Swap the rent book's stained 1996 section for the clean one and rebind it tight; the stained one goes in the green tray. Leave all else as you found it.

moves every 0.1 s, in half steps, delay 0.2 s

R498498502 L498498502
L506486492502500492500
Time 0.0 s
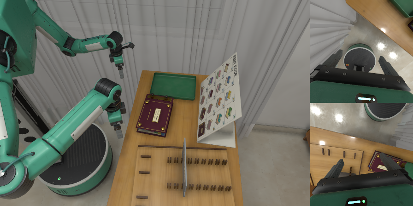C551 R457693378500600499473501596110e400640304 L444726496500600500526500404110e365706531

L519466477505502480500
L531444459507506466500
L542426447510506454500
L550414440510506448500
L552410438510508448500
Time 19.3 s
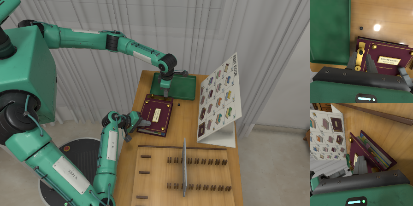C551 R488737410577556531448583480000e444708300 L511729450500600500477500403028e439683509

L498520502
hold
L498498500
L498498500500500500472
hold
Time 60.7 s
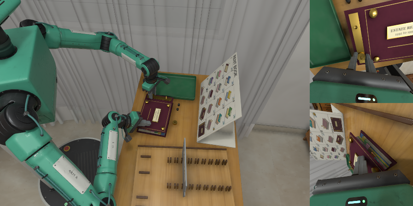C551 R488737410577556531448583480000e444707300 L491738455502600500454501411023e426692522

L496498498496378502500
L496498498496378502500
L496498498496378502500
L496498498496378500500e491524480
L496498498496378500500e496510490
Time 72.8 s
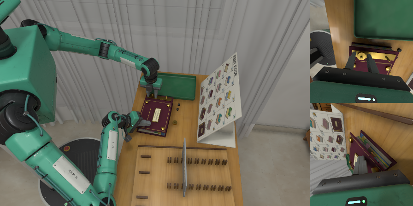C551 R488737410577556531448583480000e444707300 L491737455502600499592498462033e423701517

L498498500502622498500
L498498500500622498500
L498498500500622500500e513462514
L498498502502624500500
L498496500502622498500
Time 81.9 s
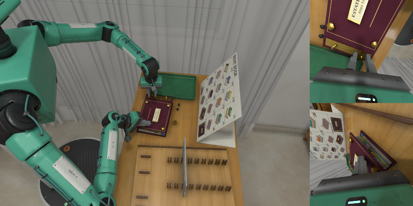C551 R488737410577556531448583480000e444707300 L491737455502600500400502491025e430679526

L498498498496378502500
L498498498498378502500
L498498498498378502500
L498498498496378502500e492528488
L498498498496378500500
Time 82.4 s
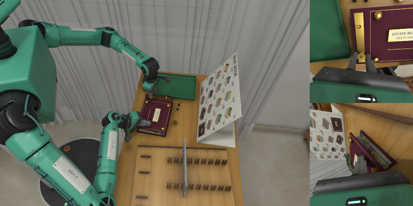C551 R488737410577556531448583480000e444707300 L491737455502600500465501406025e428687524

L498498498496378500500
L498498498496378500500
L498498498496378500500
L498498498496378500500e487536480
L498500498498378500500
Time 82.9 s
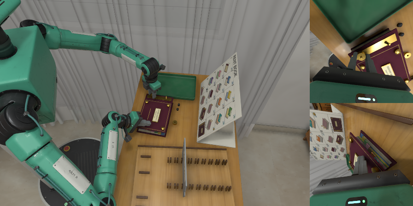C551 R488737410577556531448583480000e445708300 L491737455501600500569499427025e425696520

L498498498498378500500
L498498498498386500500e489534472
L498494498498428500500
L498488498500474500500
L498490498500496500500
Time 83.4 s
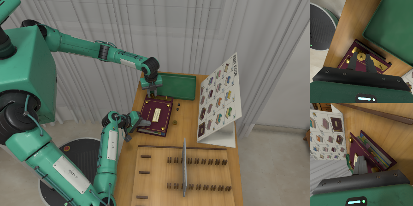C551 R488737410577556531448583480000e445708300 L491737455502600499596499529025e421705513

hold
hold
L498480500
L498464500
L498458500
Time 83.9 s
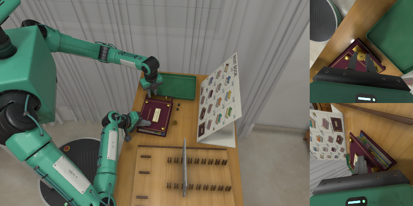C551 R488737410577556531448583480000e445707300 L491735455502600499592499540025e422706513

L500464498500504500500
L508476492500518500500
L518492487500538500500
L531502477500564500500e536450501
L543502468500584498500e548434498
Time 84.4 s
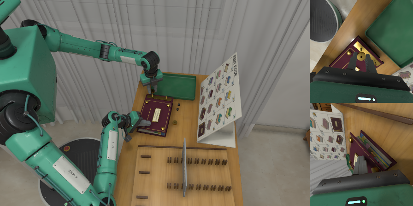C551 R488737410577556531448583480000e445708300 L492727454502600499594499535025e425703512

L551500462500598498500e551438482
L554502458500608498500
L558500458500612496500
L556502458500612496500
L556502458502614498500
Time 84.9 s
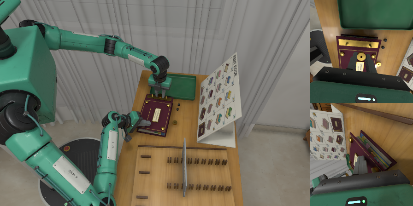C551 R488737410577556531448583480000e445708300 L504728446501600499591499459025e436689508

L554502458502612498500
L551504460500610498500e534458439
L545512466500600498500e526468441
L533540477500570496500e512502446
L519570485500538498500
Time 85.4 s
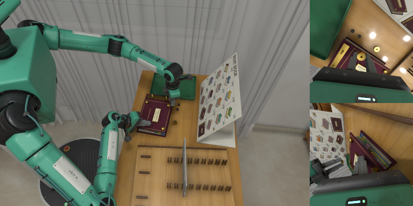C551 R488737410577556531448583480000e445708300 L519730434501600499512499401025e446679494

L506584494500514498500
L500576500
L496558502
L496538502500500500513
L496514500
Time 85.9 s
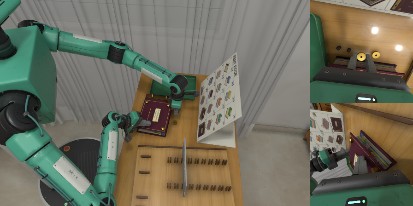C551 R488737410577556531448583480000e444707300 L524746431502600499477499403025e446683483

hold
L496498502
hold
hold
hold
R494482496500502496510 L498472502
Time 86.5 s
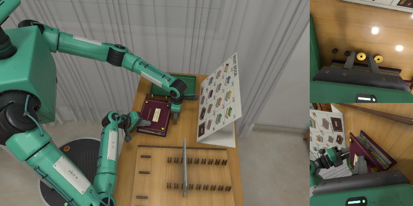C551 R488737410577556531448583480000e444707300 L524751430502600499477499403038e446685482

R486462492502506492523 L498442502
R473452481505512482500 L498410500
R459458475507516474521 L496398500500502498500e513456520
R451460468507518468500 L484412503504508490500e507466536
R451462468507520468517 L470438507511514480500e496482552
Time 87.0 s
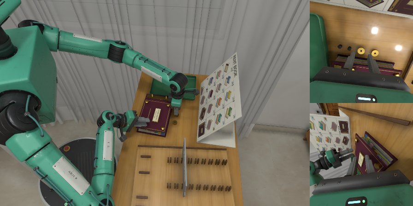C551 R485730406583548528454587485033e443708299 L524738430502600499477499403038e447682485

R453466470509520468500 L454468508517522469500
R459474473507518470540 L444488508521528461497
R471500481505512480540 L438502506522530457500
R484526491502504492530 L440500506522530457500
R494524498 L440498506524532457500
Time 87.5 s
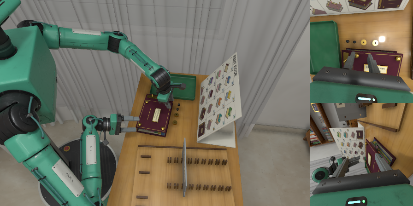C551 R473722398596523516477597497091e434715298 L514727432529595510463521410035e445678500

L438498504524532457500
L438496502522530457500
L438496502522530457500e483498533
L436494502524532455500e485496527
L436494502524532455497e487498524
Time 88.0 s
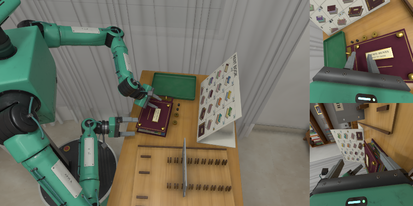C551 R472726397596522515478598498110e431717297 L498726432567573514455555430035e438679513

L434494500524530457500
L436492500524530457500
L434492498522530455500
L432492496522532455500e494502508
L430492495524532455500e486514511
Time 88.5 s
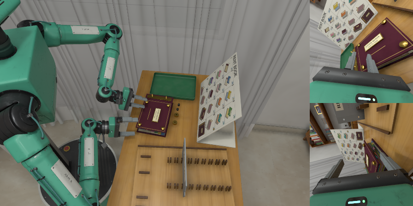C551 R472726397596522515478598498110e431717297 L481725432593538503467584457032e435679519

L430490495524530457500e463538527
L438494496519526461500e453548532
L450494496515522469500e459536529
L470496497509512482500
hold
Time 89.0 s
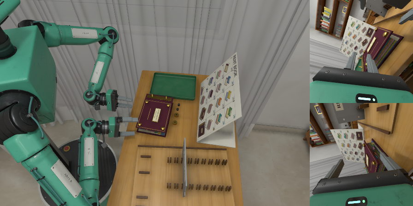C551 R472726398596522515478598498110e431717297 L464723431598503481493598480032e428686524

L498500498500502498500
L500500500
hold
R500500502e508496504 L500500500
R512506512 L508510498e486516503
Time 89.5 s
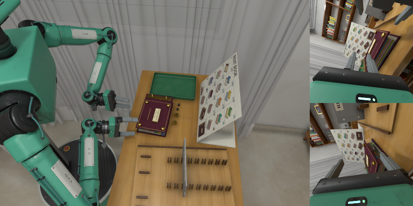C551 R472726398596522515478598498110e431717297 L461723431597498477498599483032e425688526

R523512525500500498500 L516522497e476528507
R531516529 L522530499
R535516525 L522532499
R537514517500498500500 L522530497
R540510509 L522530495502500502500
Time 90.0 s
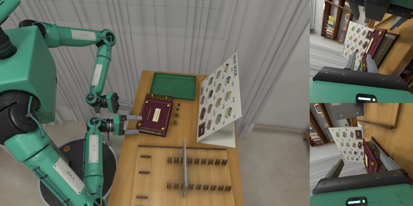C551 R478729402597521515479598498110e433718301 L465728430597498477498598483032e422692527

R538506505 L520528495
R532504505 L518526497
R518496505498500500500e516492505 L510516498
R506488502496500502500
R500482504494500502500
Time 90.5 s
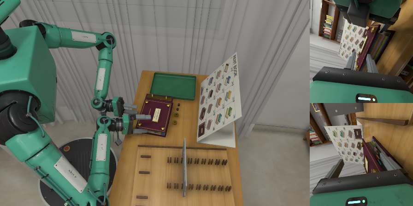C551 R488732405597521516479598497110e436717304 L471736429597499477497599484032e422695524

R500480504492500502500
R498478506492500502500
R500476508492500502500
R500476508490500502500
R500476508490500502500
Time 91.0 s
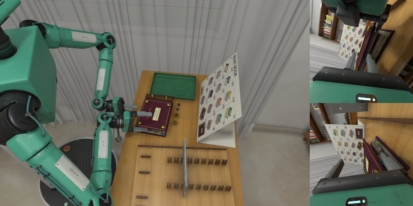C551 R488728406596524514477597491110e440716305 L471736429597499477497599484032e422695524

R500476508490500502500
R500478508492500502500
R500484506494500500500
hold
hold
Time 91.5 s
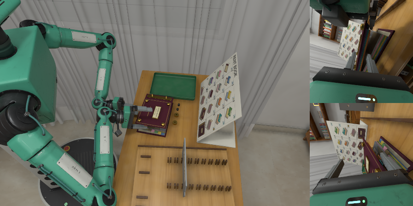C551 R489723408596527512475595482110e443715309 L471736429597499477497599484032e422695524

hold
L516500497e512492492
L532500493e516490487
L538498489e516490487
L534498489e514492487
L532498491
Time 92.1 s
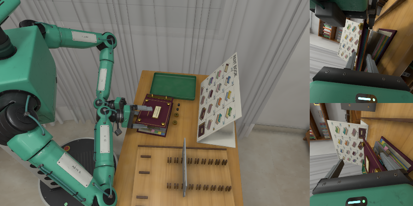C551 R489722408596527511475595481110e443715309 L475736428597499477497599484032e424694523

L528500493
L516498497
hold
hold
L498498500500500500468
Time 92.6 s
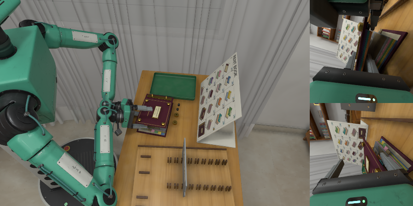C551 R489722408596527512475595481110e443715309 L483737426597499477497599484032e427693520

hold
hold
R498498500
hold
hold
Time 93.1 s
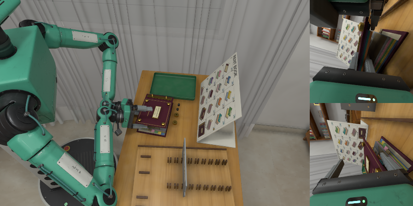C551 R489722408596527512476595482110e443715309 L483737426597499477497599484019e427693520

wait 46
R482496497
R464498495502500500500
R454500488504500500500e486506490 L498500500502500498500
R455504480508500498500e481504479 L498502498504500498500
R457510470514500497500e471502465 L498502498506500498500
R459516465518500495500e466500457 L498500498506500498500
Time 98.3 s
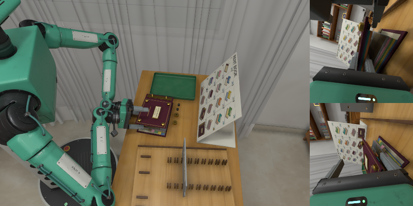C551 R483722406596527512475595483110e441716308 L483737426597499477497599485019e427692520

R465514467516500495500e467496459 L498490498504500496500
R471512473514500497500e473496467 L498480500
R483506485 L498466500502500496500
R492502496504500498500 L498460500
L500454500
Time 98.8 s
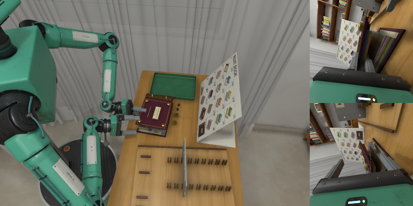C551 R474726399596522515478598496110e433716298 L483737426597501477496599489019e428692520

R498498500 L500454500e510476506
L498456500e510476504
L498460500e508480506
L498472500
hold
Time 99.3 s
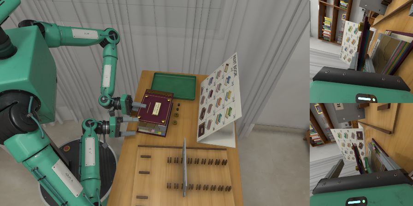C551 R473726398596521516479598498110e432716297 L483727426597501477496599490019e429687522

hold
hold
hold
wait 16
L498468502
L498440500
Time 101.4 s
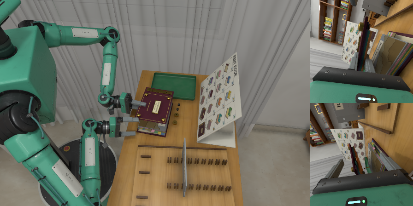C551 R473727398596521516479598498110e432716297 L483724426597501477497599490019e430685523

L498418500e512458512
L498412498e514452510
L500404494e514452510
R500500502500502500500 L498402490e516452505
R512504508498510500500 L497396484502500494500e522448495
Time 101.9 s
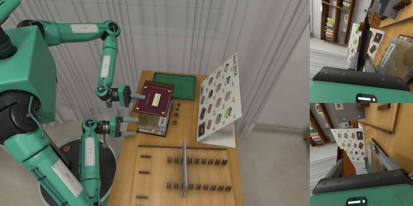C551 R473726398596521516479598498110e432716297 L483708426597501477496599490019e432678525

R523510517498518500500 L499390478e524446491
R531514523500522500500 L499388474502502494500e525444485
R535514523500524502500 L497388472502502494500e525442481
R535512515500518500500 L497390472e523442479
R534510507500510500500 L497388472502500492500e523440477
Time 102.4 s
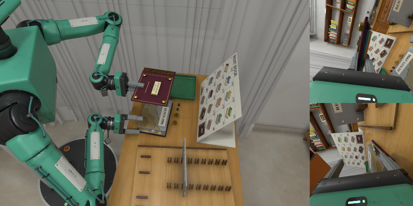C551 R479729401598521503479598500110e433720306 L483681421597502477496600492019e437664524

R534508501500504500500 L497390472e521434477
R534506499e506498504 L497388470504500494500e519432475
R532506499e512490498 L497388470e515432475
R526504499500500500493 L497388472e511430474
R514498501496500498500 L497388474502500492500e507430474
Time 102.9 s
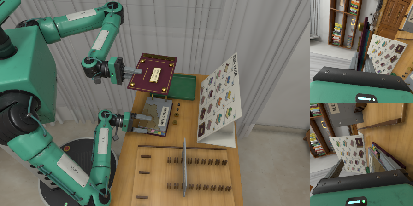C551 R489732403598522496478598502110e436722313 L483653413597502477497600494019e443647517

R500492502494500498465 L497390472e505432474
R492490506490498492500 L495388474502502494500
R486498505485498485460 L495388474502500494500
R486500505479498479460 L497390474502500494500
R488500506477498479460 L497388472502500494500e495434474
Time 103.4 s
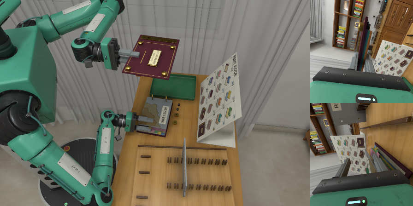C551 R491732403598517495483598496057e438721313 L483625406597502477497600495019e445628510

R492502504481498485472 L497390474502500494500e491434476
R494502502488498490500 L495392474502500492500e489438474
L495412480502500494500
L495434486
L496462494
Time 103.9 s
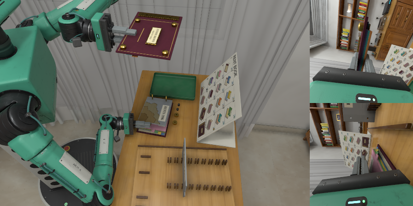C551 R489733404600503495496598480002e438721315 L483598398597501477498600497019e444611502

hold
hold
hold
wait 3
R498488498506500498500
R496478496512500496500
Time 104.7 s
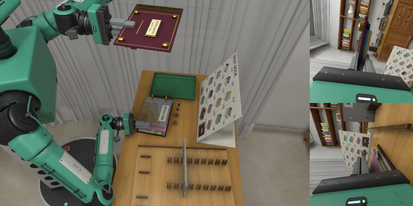C551 R489733404600503495496598480002e438721315 L483592397597501477498600497019e443607499

R496470496514500497500
R498468498512500496500
R498466498512500496500
R496468502510500496500
R493470526502498494500e515498523
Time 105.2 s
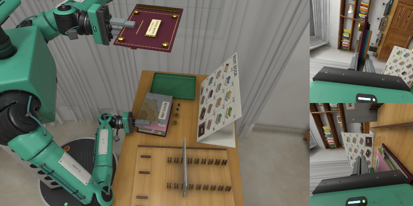C551 R489727403600502496498599490002e438721313 L483592397597501477498600497019e443607499

R488470552492496490500e522504547
R485466580486496488500e525508571 L496494504
R482458597481494485500e511520582
R484452605475490481500e503520584
R488452604471488477500e515506579
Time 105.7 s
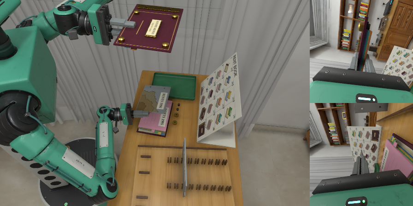C551 R487719415600494498506599485002e442721322 L484592397597501477498600497019e443607499

R496448604467488475500e535484573
R502446602463488473500e546470570
R511444596461486471500
R515446589459486471500
R519448579459486471500
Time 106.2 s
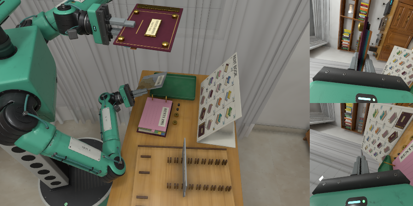C551 R486706443596474513529586458002e448721343 L483592397597501477498600497019e443607499

R521450573459484469500
R524452567459484469500e555438516
R524452563459486471500e556432512
R524454557459486471500
R524458553457486470500
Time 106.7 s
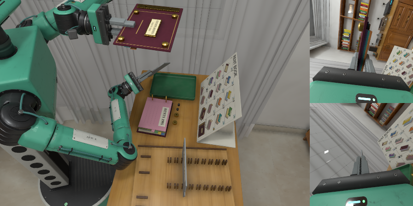C551 R492694463583458537556554437002e461708351 L483592397597501477498600497019e443607499

R522464547457486470500
R520472543457486468500
R519482537459486469500e536428493
R517490535459486471500e534426495
R515498533459488471500
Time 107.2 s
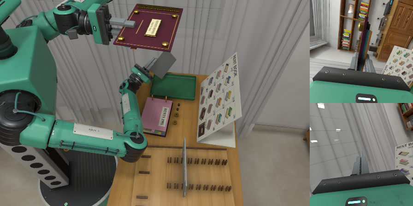C551 R498685476564457563573509432002e472691352 L483592397597501477498600497019e443607499

R513504528457488470500
R511512524457486470500
R509520522457486468500
R507530520459486469500e514444507
R505538520459486471500e512446512
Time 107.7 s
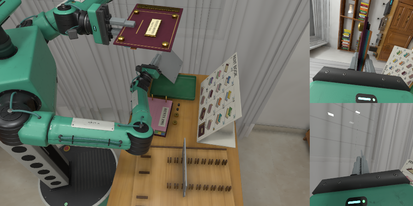C551 R502687484545471584577464447002e479673350 L483592397597501477498600497019e443607499

R503544516457488470500e509450514
R502546512457488468500e507452516
R500546510457486468500e505452520
R500548508457486468500e503452524
R498550506457488470500e503454534
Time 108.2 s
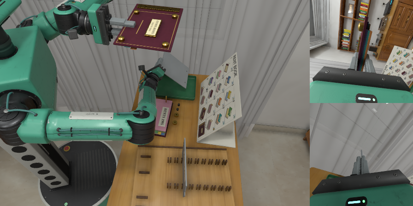C551 R503699489529495596566428477002e482659353 L483592397597501477498600497019e443607499

R498548502459488471500e501452536
R496542502463488475500
R498532500469490477500
R496520500482496487500
hold
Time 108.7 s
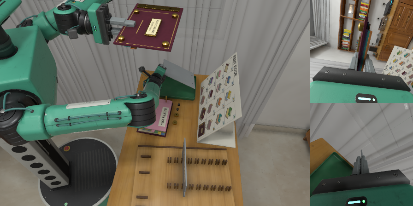C551 R503712490520524595546412513002e483646361 L483592397597501477498600497019e443607499

R496498500500500498500
hold
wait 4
R496496498
hold
hold
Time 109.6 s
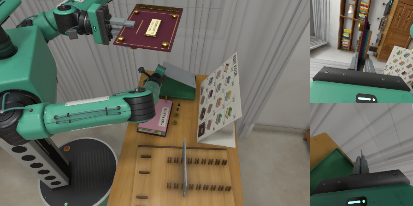C551 R503714490520528594542411517002e482643364 L483592397597501477498600497019e443607499

R496496500
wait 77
R496514500498500498500e500528494
R496532500e500554488
R496540500500500500500
R496536500500500500524
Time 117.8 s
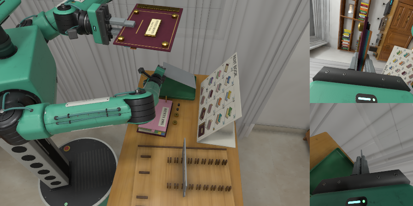C551 R503716490520528594542411518002e482644363 L483592397597501477498600497019e443607499

R496520500
hold
hold
R496498500
R494512502488494496500
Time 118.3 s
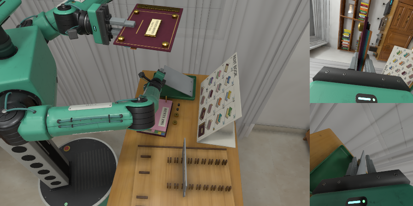C551 R503722490520528594542411518026e482653362 L483592397597501477498600497019e443607499

R490526506476488493500
R488532508470486491500
R486536505466486489500
R484536505466484487500
R486536505464484487500
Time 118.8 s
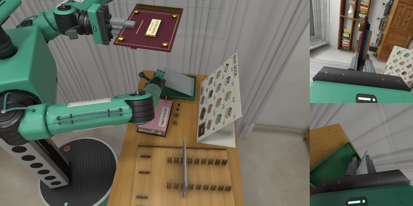C551 R502729491515543589535413536026e482650367 L483592397597501477498600497019e443607499

R486538503464484489500
R486536505466484489500
R486538501466484489500
R486534501466486491500
R490524502474498499500
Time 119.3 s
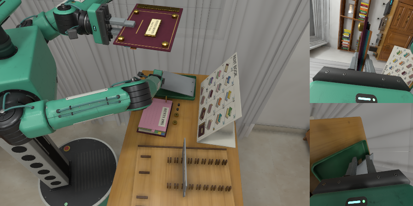C551 R499739492508567574518426565026e479645378 L483592397597501477498600497019e443607499

R494516502486514511500
R500508498495530524500
R502504494503540532500
R504498496505546536500
R504498496505546536500
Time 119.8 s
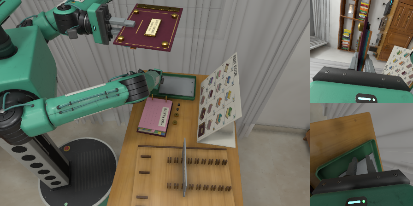C551 R498745492507579562532440573026e476645386 L483592397597501477498600497019e443607499

R502498496505540530500
R500498498503530524500
R498498500501518514500
R498498498
hold
